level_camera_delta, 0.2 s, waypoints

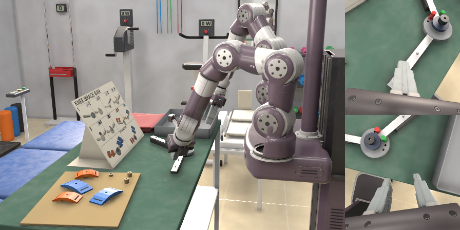R 142 494 1723, -35 93 -6, -20 -1 98, 44. L -3 554 1448, -22 75 62, 94 1 33, 0. Base. Camera 614, 0 26 96, 100 2 0

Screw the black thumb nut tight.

R441516450506472480500 L495507480498499499500 B501500499
